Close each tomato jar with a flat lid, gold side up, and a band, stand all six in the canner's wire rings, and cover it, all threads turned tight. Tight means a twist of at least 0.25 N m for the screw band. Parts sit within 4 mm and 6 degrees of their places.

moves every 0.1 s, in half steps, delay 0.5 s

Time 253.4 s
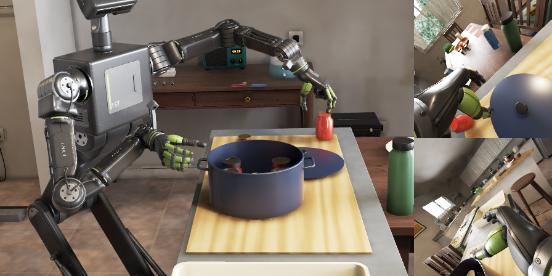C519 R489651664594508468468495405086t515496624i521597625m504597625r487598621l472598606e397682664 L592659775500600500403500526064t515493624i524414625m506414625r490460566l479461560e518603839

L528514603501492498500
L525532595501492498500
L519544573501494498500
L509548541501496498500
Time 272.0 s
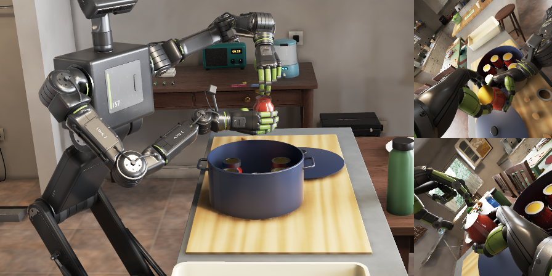C519 R545652746568509572573500431052t515512624i520579625m504579625r487581621l472583609e439670681 L544632744499600499491501600048t515485625i524422625m506423626r490460564l479461558e518597836

Rl501497500 L498508495504502502500
L500518489507502503500
L500518489
L498512495
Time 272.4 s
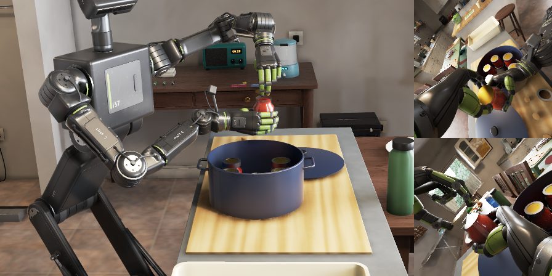C519 R545652746568509572573500431052t515512624i520579625m504579625r487581621l472583609e439670680 L544632743499600499491501600048t515485625i524422625m506423626r490460564l479461558e518597836

Rl501496501 L497508501
L497506503
L496502500
Rl501498500 L496500498502500501500t500499500
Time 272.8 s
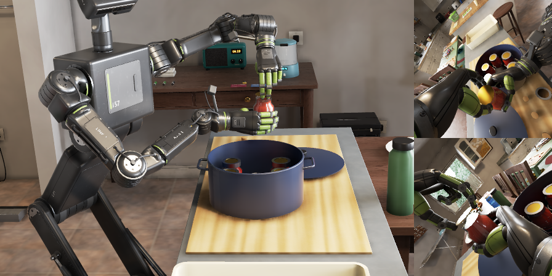C519 R545652746568509572573500431052t515512624i520579625m504579625r487581621l472583609e439670680 L544634742498600502492497600048t515485625i524422625m506423626r490460564l479461558e519597834

hold
Lt500501500i500499500m500499500
Lt500503500i500496500m500496500
Lt500506500i500494500m500494500
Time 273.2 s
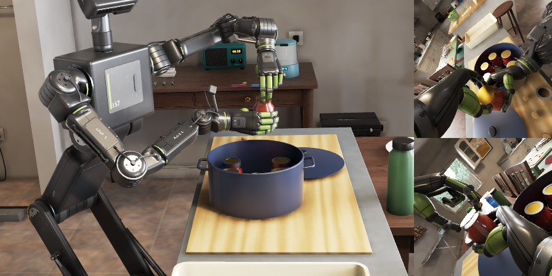C519 R545652746568509572573500431052t515512624i520579625m504579625r487581621l472582610e439670680 L544637742498600502492497600048t515485625i524422625m506423626r490460564l479461558e520598834

Lt500506500i500494500m500493500r500500501l500500501
hold
Lr500500501
hold
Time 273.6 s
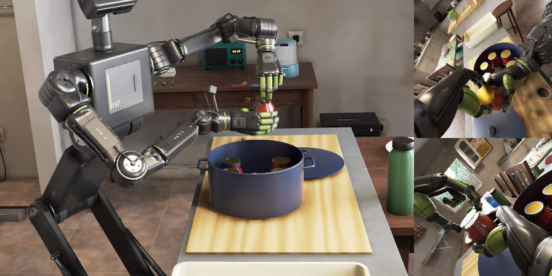C519 R545652746568509572573500431052t515512624i520579625m504579625r487581621l472583609e439670680 L544637742497600503492497600049t515486625i524422625m506422626r490460564l479461558e520598834

hold
hold
L496472500
L496450500
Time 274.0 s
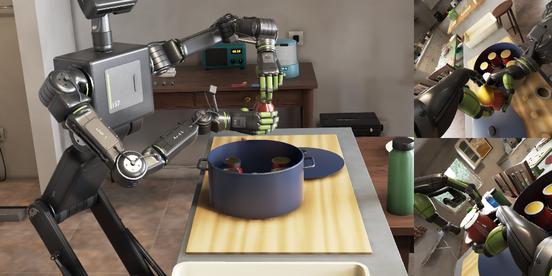C519 R545652746568509572573500431052t515512624i520579625m504579625r487581621l472583609e439670680 L544637742497600503492497600062t515492625i524415625m506415626r490460566l479461559e520598834

L496444498e497478492
L496452498
L496468498
hold
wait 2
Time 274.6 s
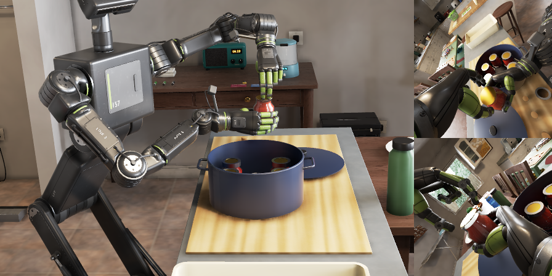C519 R545652746568509572573500431052t515512624i520579625m504579625r487581621l472583609e439670680 L544632742497600503492497600062t515492625i524415625m506415626r490460566l479461559e520596833

hold
R481478490
R462462477
R437466460e468496447
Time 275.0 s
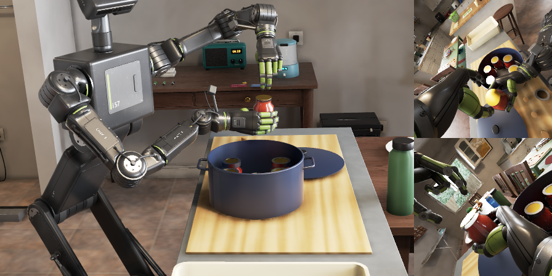C519 R545652746568509572573500431052t515512624i520579625m504579625r487581621l472583609e439670680 L544625742497600503492497600062t515492625i524415625m506415626r490460566l479461559e519593832

R414482446e443504435
R403492433e425508427
R406496425e417502425 L494502499t500502500i500498500m500498500
R424498418e416490427 L481520503501504498500
R443498415e421478431 L465542507498512499500
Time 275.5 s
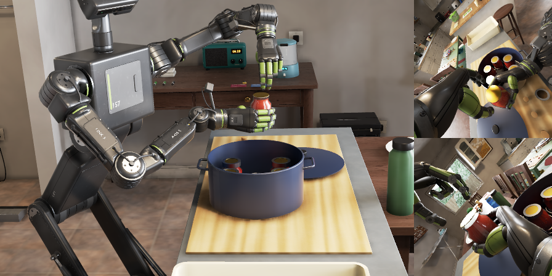C519 R542649744568509572573500431052t515512624i520579625m504579625r487581621l472583609e438670677 L544625742497600503492497600062t515492625i524415625m506415626r490460566l479461559e519593832

R465500424e437474445 L445568507498520499500
R483498443e458476460 L431586508500526500500
R494496467e480486481 L424594509500530500500
Re494494493 L422596510497532501500
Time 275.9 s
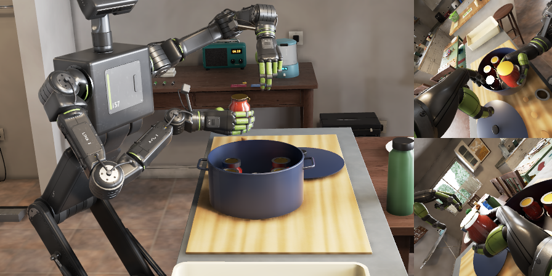C519 R523647730569509572573500431052t515512624i520579625m504579625r487581621l472583609e423671662 L544626742497600503492497600063t515492625i524415625m506414626r490460566l479461559e519594832

L422596510497534501500
Rt500536492i501482497r500495500l501497500 L422596510497536501500
L423596508497536501500
L425596507498534499500
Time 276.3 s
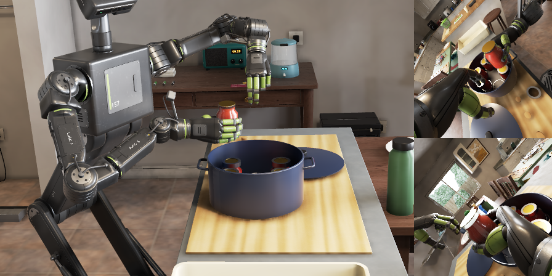C519 R515647714568509573573500431052t515512624i520579625m504579625r487581621l472583609e409667650 L534640743499600503506497600066t515494625i524413625m506413626r490460566l479461559e518599837

Rl501496501 L437600506498532499500e514524482
L452602506497528501500e516526477
L472586503497520501500e515524474
L486566503498514499500
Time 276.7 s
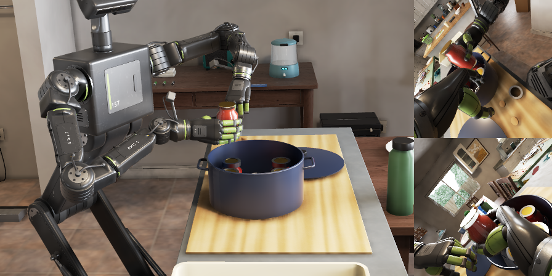C519 R515647713568509573573500431052t515512624i520579625m504579625r487581621l472583609e408666649 L518661745499600502530498595066t515494625i524413625m506413626r490460566l479461559e518607840

Rt501535492l501497500 L494536499498508499500
hold
hold
L497496501
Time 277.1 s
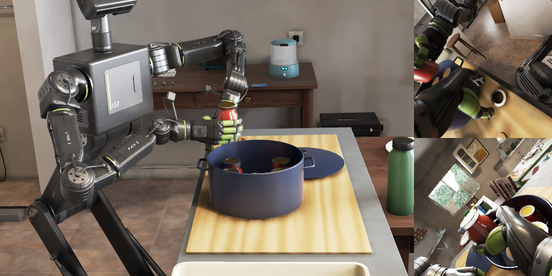C519 R515647713568509572573500431052t515512624i521579625m504579625r487582622l472583609e408666649 L505683746499600501552499585066t515494625i524413625m506413626r490460566l479461559e521613836

hold
hold
hold
L501512498501500498500
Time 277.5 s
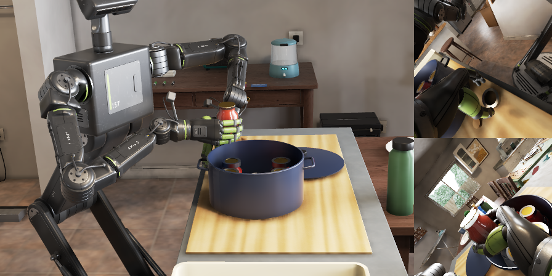C519 R515647713568509572573500431052t515512624i521579625m504579625r487582622l472583609e408666649 L503693746499600500558500581066t515494625i524413625m506413626r490460566l479461559e523616833

L502528494
L502536494
L502534496
L500526500
L496516500
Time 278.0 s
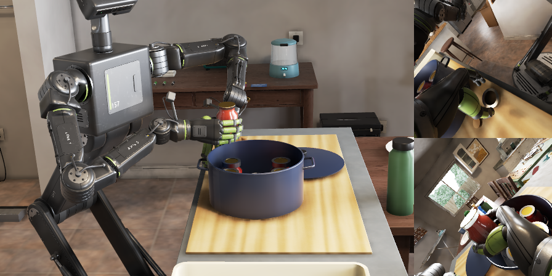C519 R515647713568509572573500431052t515512624i521579625m504579625r487582622l472583609e408666649 L503693747499600500558500582066t515494625i524413625m506413626r490460566l479461559e522616833

L496506500
L498500499
hold
Rt502536492l500496501 Lt500489500i500511500m500511500
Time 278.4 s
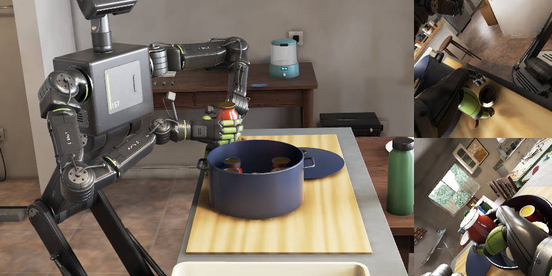C519 R515647713568509572573500431052t515512624i521579625m504579625r487582622l472583609e408666649 L504700746500600501558500582066t515494625i524413625m506413626r490460566l479461559e524618830

hold
Lt500498500i500501500m500501500
Lt501489499i499503500m500502499r500500499l500500499
Ri499482497r501494499l501498500 Lt502478497i499509499m500508498r500500497l500500497
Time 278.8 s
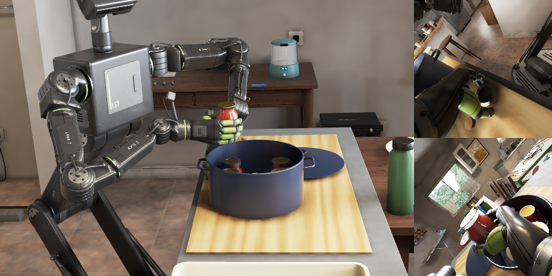C519 R515647713568509572573500431052t515512624i521579625m504579625r487582622l472583609e408666649 L504702746500600500558500582066t515494625i524413625m506413626r490460566l479461559e524619830

Lt502472494i499514498m500513496
Lt502475495i499515498r500500497l501500497
Lt502472494i498518497m500516496r500500497l501499498
Ll501499498
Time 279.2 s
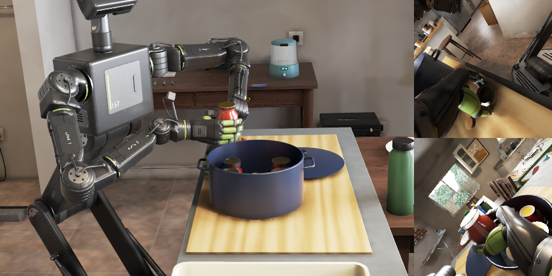C519 R515647713568509572573500431052t515512624i521579625m504579625r487582622l472583610e408666649 L504702746500600500558500582055t515489625i524418626m506419626r490460566l479461559e524619830

Lr500500497l500500498
Li499516498m499514497l500500498
L498486499t501473494m499513497r500499497l500500498
L500468500
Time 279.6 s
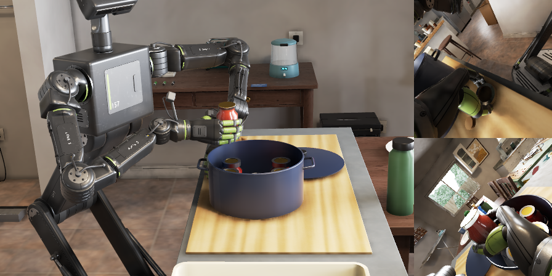C519 R515647713568509572573500431052t515512624i520579625m504579625r487581621l472583609e408666649 L504702746500600500558500582051t515485624i524419625m506420625r490460562l479461556e524619830

Re499498497 L507442499500494500500t501474495i499515498l500499498e493474517
L518416499500484500500t502475495m500512498r499499499e486462527
L529398497500466500500i498514498
L541392496501446498500t502476495r500499499l500499500
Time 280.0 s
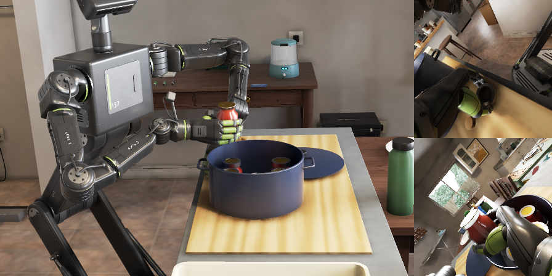C519 R515647713568509572573500431052t515512624i520579625m504579625r487581621l472583609e408666649 L504702746500600500558500582051t515486625i524420625m506421625r490460559l479460553e524619830

L545398495501430498500m500511497r500498499
L544410495500420500500i499513498
L538424497502414501500
Rm500490497l501497500 L535434495502412501500
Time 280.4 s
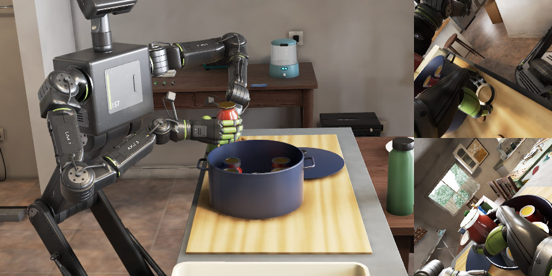C519 R515647713568509572573500431052t515512624i520579625m504579625r487581621l472583609e408666649 L508688746500600500551500586051t515486625i524420625m506421625r490459557l478459551e522614834

L530440495500410500500e504474491
L528446497500410500500e512462472
Rt501536491i500481497l502496501 L526448496500410500500
L524452495500412500500
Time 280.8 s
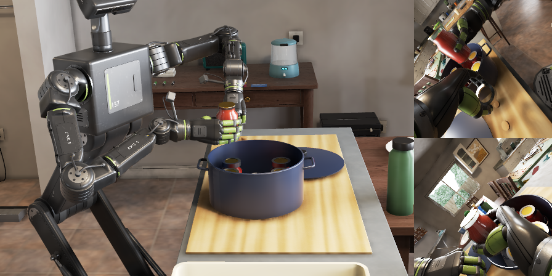C519 R515647713568509573573500431052t515512624i520579625m504579625r487581621l472583609e408666649 L517668745500600500500500600051t515486624i524420625m506421625r490457556l478458551e516609843

L521456496500412500500
Rt501537491l501498500 L520458498500412500500e519442424
L520458498502412501500
L520458498502412501500
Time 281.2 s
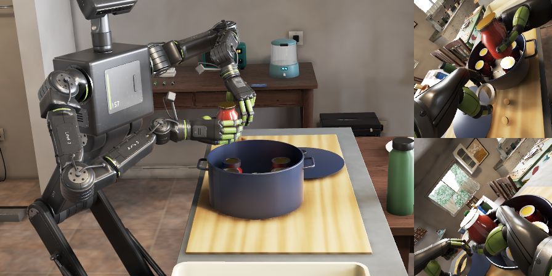C519 R515647713568509572573500431052t515512624i520579625m503579625r487581621l472582609e408666649 L524655745500600500438499579051t515486624i524420625m506421625r490457556l478458551e517604841

L519458497502412501500
L519460497502410501500e492438416
R505498509 L519460497502412501500e474420419
R520500526498500499500 L520458498503412499500e465422424
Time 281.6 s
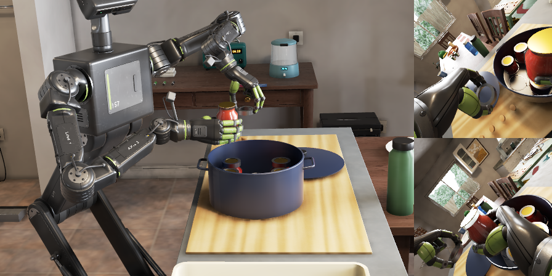C519 R515647713568509572573500431052t515512624i520578625m503579625r487581621l472583610e408666649 L530646744500600499403500525051t515486624i524420625m506421625r490457556l478458551e521593828

R540504545 L520458500503412499500e467442429
R556504563496500498500 L522456499500412500500e470456433
R566508574 L524462499498422499500e481476442
R571508578496500500500 L524470499500438500500
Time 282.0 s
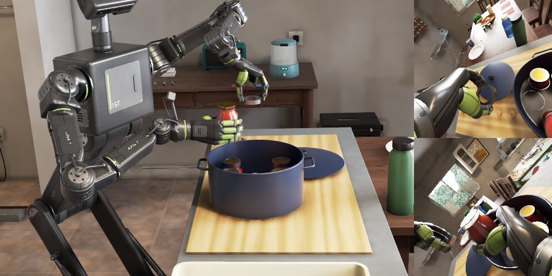C519 R515647713568509572573500431051t515512624i520578625m503579625r487581621l472583609e408666649 L535637743499600499408499461051t515486624i524420625m506421625r490457556l478458551e522582811

R569508577494502499500e575504573 L517484501500460500500
R566506576e569498573
R555504565e555496565
R541502548e541490546
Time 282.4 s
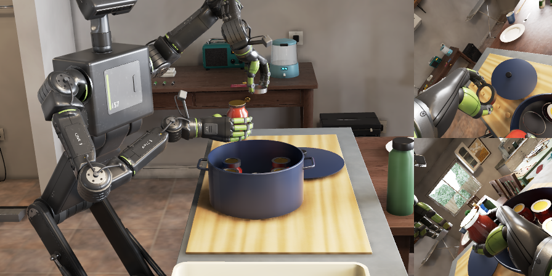C519 R525649724568509573573498432051t515512624i520578625m503579625r487581621l472583609e419669657 L540628743499600499451499413051t515486624i524420625m506421625r490457556l478458551e515568796

R523500527e527486523 L496496498500500500500
R509496510e515490506
R500496500e504496500
Re501498498
